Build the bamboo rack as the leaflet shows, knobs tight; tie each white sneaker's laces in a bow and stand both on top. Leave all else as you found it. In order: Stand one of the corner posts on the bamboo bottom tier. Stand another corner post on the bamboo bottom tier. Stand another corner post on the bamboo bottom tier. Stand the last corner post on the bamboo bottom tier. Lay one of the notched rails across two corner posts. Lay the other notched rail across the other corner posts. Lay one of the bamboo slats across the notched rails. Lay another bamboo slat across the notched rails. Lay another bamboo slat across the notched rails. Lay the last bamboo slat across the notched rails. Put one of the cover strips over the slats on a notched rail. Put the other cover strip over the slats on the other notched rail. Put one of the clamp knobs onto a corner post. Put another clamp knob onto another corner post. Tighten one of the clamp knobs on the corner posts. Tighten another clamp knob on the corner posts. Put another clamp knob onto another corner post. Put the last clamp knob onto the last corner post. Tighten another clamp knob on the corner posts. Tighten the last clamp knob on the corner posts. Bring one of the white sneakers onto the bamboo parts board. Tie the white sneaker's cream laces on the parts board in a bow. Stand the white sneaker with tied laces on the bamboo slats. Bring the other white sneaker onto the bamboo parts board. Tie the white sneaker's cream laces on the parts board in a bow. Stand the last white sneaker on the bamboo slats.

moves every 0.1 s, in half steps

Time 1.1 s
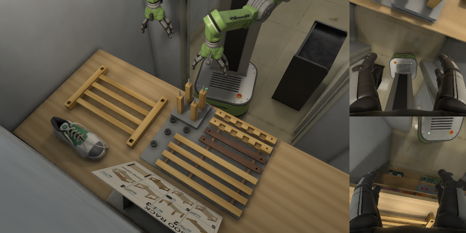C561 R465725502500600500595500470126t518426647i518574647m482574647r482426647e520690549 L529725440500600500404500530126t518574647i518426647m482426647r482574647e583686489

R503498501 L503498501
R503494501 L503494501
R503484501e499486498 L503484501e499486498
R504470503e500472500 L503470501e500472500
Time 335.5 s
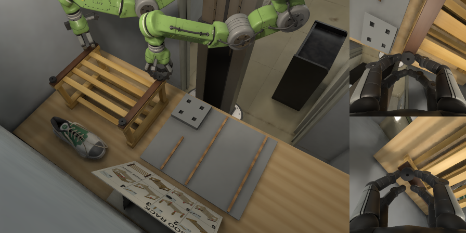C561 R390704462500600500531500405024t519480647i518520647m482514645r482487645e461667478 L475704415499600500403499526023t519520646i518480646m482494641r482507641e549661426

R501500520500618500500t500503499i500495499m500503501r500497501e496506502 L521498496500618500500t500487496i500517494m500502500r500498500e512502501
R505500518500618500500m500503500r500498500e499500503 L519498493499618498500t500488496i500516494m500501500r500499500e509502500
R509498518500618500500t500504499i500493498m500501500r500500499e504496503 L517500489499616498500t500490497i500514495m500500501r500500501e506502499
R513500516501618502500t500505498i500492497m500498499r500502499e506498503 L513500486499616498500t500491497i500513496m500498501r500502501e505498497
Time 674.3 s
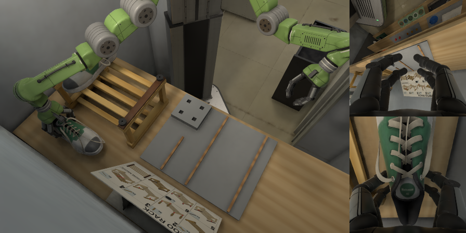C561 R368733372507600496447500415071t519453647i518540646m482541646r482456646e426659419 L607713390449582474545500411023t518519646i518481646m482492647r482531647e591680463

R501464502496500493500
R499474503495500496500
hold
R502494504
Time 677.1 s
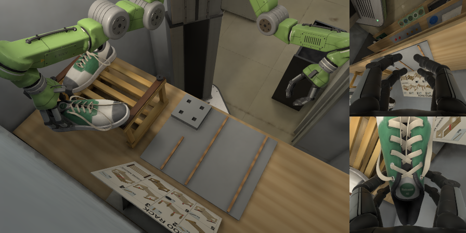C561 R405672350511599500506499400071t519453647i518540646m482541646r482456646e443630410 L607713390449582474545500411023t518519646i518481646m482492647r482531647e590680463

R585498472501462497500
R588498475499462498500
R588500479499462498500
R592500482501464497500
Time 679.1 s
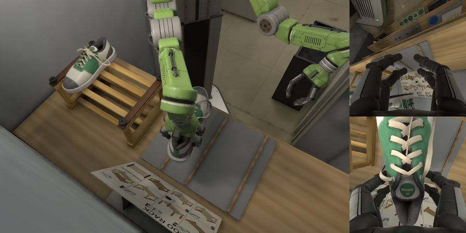C561 R500686337503599511596500470071t519453647i518540646m482541646r482456646e486641404 L607713390449582474545500411023t518519646i518481646m482492647r482531647e590680463

R588524513502474499500
R588524518500474500500
R586524523499476498500
R583524529501476497500
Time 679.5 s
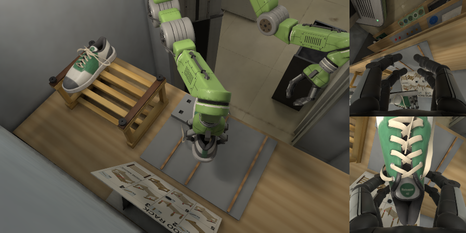C561 R519692339501599511599501489071t519453647i518540646m482541646r482456646e495643405 L607713390449582474545500411023t518519646i518481646m482492647r482531647e590680463

R582524532502476499500
R580526537502478499500
R577526541499478498500
R577526544499478498500
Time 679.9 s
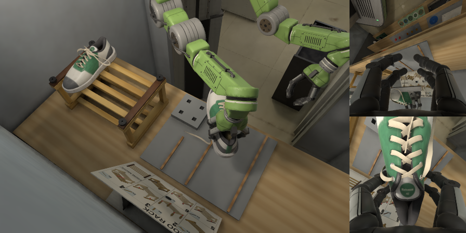C561 R536698346499599511600500506071t519453647i518540646m482541646r482456646e502647408 L607713390449582474545500411023t518519646i518481646m482492647r482531647e590680463

R577526544502478499500
R578526543502478499500
R573526541502480499500e539516507 Le501498497
R564522537500482500500
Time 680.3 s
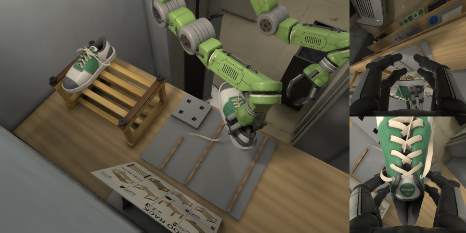C561 R553704354497599512598501522071t519453647i518540646m482541646r482456646e511650410 L607713390449582474545500411023t518519646i518481646m482492647r482531647e590680464

R551516530499486498500
R530506518501492497500
hold
hold
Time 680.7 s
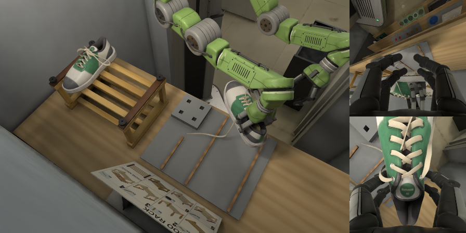C561 R561707358497599511596500528071t519453647i518540646m482541646r482456646e514651411 L607713390449582474545500411023t518519646i518481646m482492647r482531647e590680464

R494496501
hold
hold
R496496502501500502500
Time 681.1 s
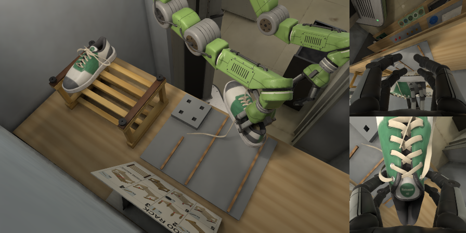C561 R561707358497599511596500528071t519453647i518540646m482541646r482456646e514651411 L607713390449582474545500411023t518519646i518481646m482492647r482531647e590680464

R494496501
hold
hold
hold
B500501498
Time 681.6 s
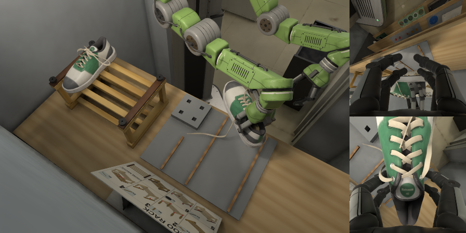C561 R560707358496599511596500528071t519453647i518540646m482541646r482456646e514651411 L607713390449582474545500411023t518519646i518481646m482492647r482531647e590680464

B502506493
B505513484
B509521473
B512529463
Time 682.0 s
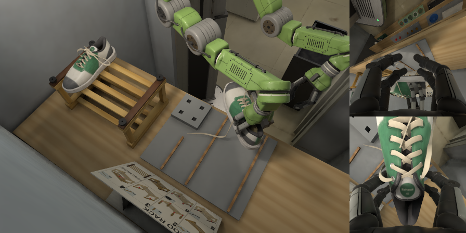C561 R558707355497599511597500523071t519453647i518540646m482541646r482456646e516651411 L607712385448582477540499408023t518519646i518481646m482492647r482531647e594680460

B515536454
B518542446
B520547439
B522551433
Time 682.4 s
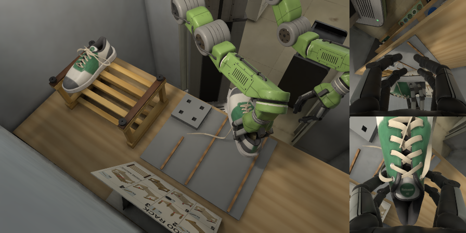C561 R556707348499599512600500506071t519453647i518540646m482541646r482456646e522651410 L610713369444582486524500403023t518519646i518481646m482492647r482531647e607680446

B524554428
B526557425
R498498501 B527559423
B527559422
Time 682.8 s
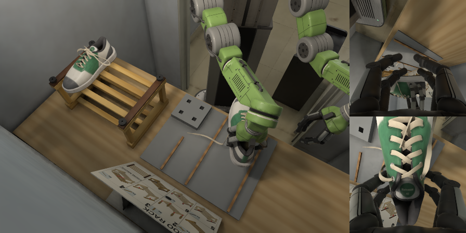C561 R550707339502599512599500484071t519453647i518540646m482541646r482456646e531651407 L607713347443582498502500400023t518519646i518481646m482492647r482531647e622680424

B527559422
B526557425
B524555428
B522551433
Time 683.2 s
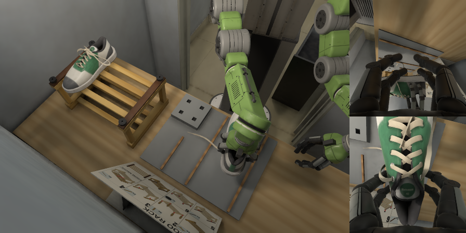C561 R543707331504599511593501463071t519453647i518540646m482541646r482456646e538651402 L600713327444582511480500402023t518519646i518481646m482492647r482531647e631680398

R497496506502500499500 B520546439
B518541446
B515535454
R497496504 B511528464
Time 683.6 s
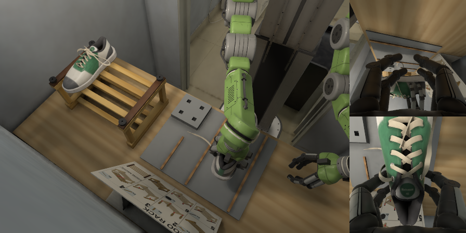C561 R536707326506599511586501450071t519453647i518540646m482541646r482456646e543651397 L592713314446582520466500406023t518519646i518481646m482492647r482531647e634680379

B508521474
B505514483
hold
hold
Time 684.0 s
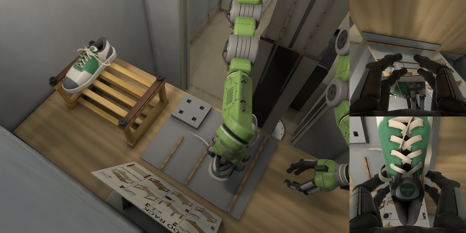C561 R535707325506599511584501446071t519453647i518540646m482541646r482456646e545651395 L590713310447582522462500408023t518519646i518481646m482492647r482531647e634680372

hold
hold
hold
hold
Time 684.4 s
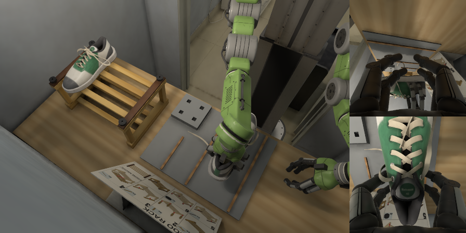C561 R534707326506599511584500446071t519453647i518540646m482541646r482456646e545651395 L590713311447582522462500407023t518519646i518481646m482492647r482531647e634680372

hold
hold
hold
hold
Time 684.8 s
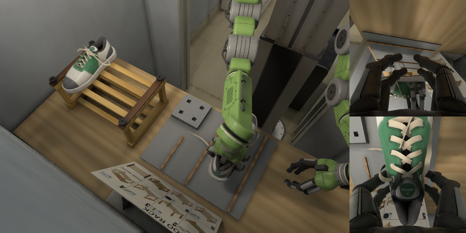C561 R535707326506599511584501446071t519453647i518540646m482541646r482456646e545651395 L590713311447582522462500407023t518519646i518481646m482492647r482531647e634680372

R498500505 L500502504
R499514503e498514496 L499516503e498516496
R501530502e498532496 L501532502e498534496
R501544502e498544496 L499546503e499546498
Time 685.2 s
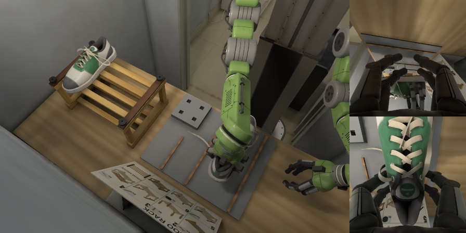C561 R535712326506599511584500446071t519453647i518540646m482541646r482456646e545655395 L590718311447582522462500407023t518519646i518481646m482492647r482531647e634684372

R499550503e499546498 L499552503e499550498
R499550503e499546498 L499550503e499548498
R500542504e498544496 L499542503e498546496
R500532504e498538496 L500534504e500542496
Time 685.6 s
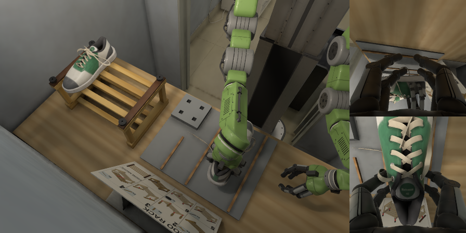C561 R535723326506599511584500446071t519453647i518540646m482541646r482456646e545665395 L590729311447582522462500407023t518519646i518481646m482492647r482531647e634694372

R500516504t500532494i500455485m500455486r500548485e498524496 L500520504e500528496
R499502503e498508496
Re498500496 L501498502
hold
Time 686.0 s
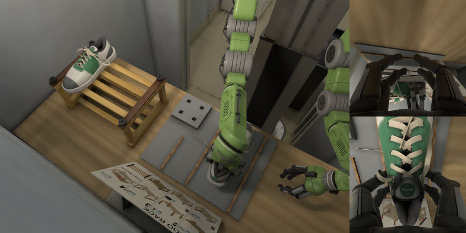C561 R535724326506599511584500446070t519454647i518540646m482541646r482456646e545669395 L590730311447582522462500407023t518519646i518481646m482492647r482531647e634697372

hold
hold
hold
R504508500
R508520498
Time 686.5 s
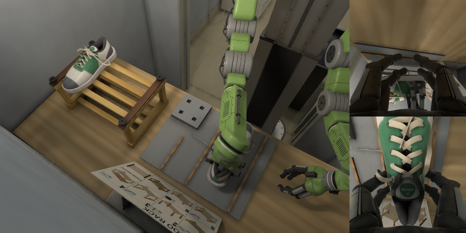C561 R535726325506599511584501446070t519454647i518540646m482541646r482456646e545669395 L590730311447582522462500407023t518519646i518481646m482492647r482531647e634697372

R512526496
R510526497500502500500
R512526498
R512526498
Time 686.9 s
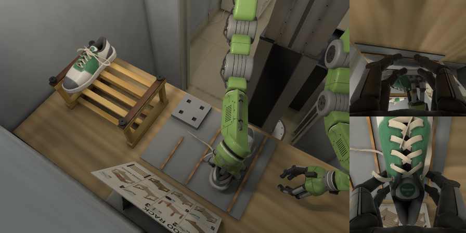C561 R538732324506599511584501445070t519454647i518540646m482541646r482456646e546672394 L590730311447582522462500407023t518519646i518481646m482492647r482531647e634697372

R512524496499502498500
R508524498
R505514502
hold
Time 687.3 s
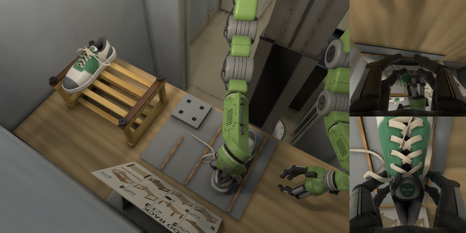C561 R539737323507599510583500444070t519454647i518540646m482541646r482456646e546674393 L590730311447582522462500407023t518519646i518481646m482492647r482531647e634697372

hold
hold
R499502503
R499510503
R500514504
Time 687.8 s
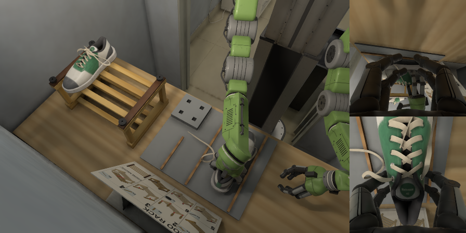C561 R539738323507599510583500445070t519454647i518540646m482541646r482456646e546674393 L590730311447582522462500407023t518519646i518481646m482492647r482531647e634697372

R500514504
R500514504
R500512504
R498510505
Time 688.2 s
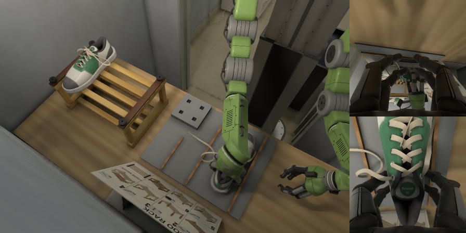C561 R539741323506599510583500444070t519454647i518540647m482541646r482456646e547676394 L590730311447582522462500407023t518519646i518481646m482492647r482531647e634697372

hold
hold
hold
R499506503t500516498i500475495m500476496r500526496
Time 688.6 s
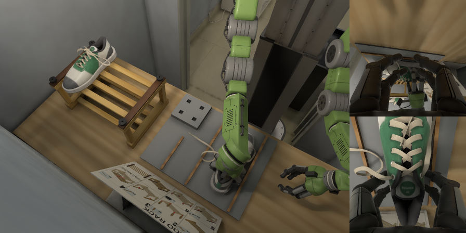C561 R539741323506599509583500445070t519454647i518540647m482542646r482456646e547676394 L590730311447582522462500407023t518519646i518481646m482492647r482531647e634697372

Rt500499500i500499500m500500501r500500501
R500504504504500498500i500501500m500501500r500499500
Rt500498500i500502500m500501500r500499500 L499498503
Rt500498500i500502500m500501500r500499500
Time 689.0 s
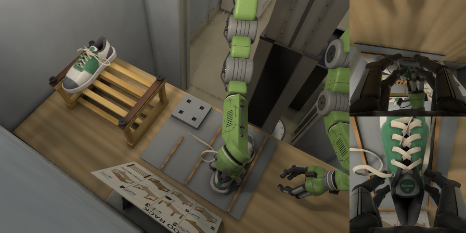C561 R539742323506599510583500445074t519452647i518542647m482544646r482453646e547676394 L590730311447582522462500407023t518519646i518481646m482492647r482531647e634697372

Rt500497500i500502500m500502500r500498500
Rt500492500i500512500m500511500r500492500
Rt500490500i500515500m500517500r500487500
Rt500493500m500513500r500491500
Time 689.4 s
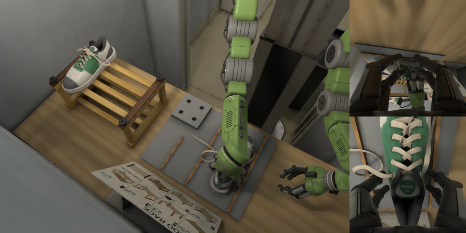C561 R539742323507599510583500445087t519446647i518549647m482550647r482449646e546676393 L590730311447582522462500407023t518519646i518481646m482492647r482531647e634697372

R499498503t500498500m500505500
hold
Rm500499500
hold
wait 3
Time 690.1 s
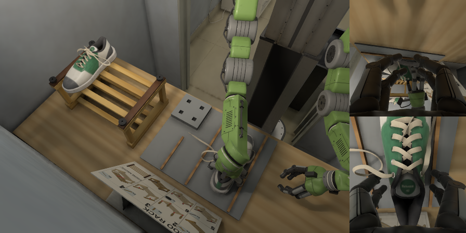C561 R539742323507599510583500445099t519442647i518558647m482559647r482442646e546676393 L590730311447582522462500407023t518519646i518481646m482492647r482531647e634697372

R498482501
R497466499
R497458499
R497458499
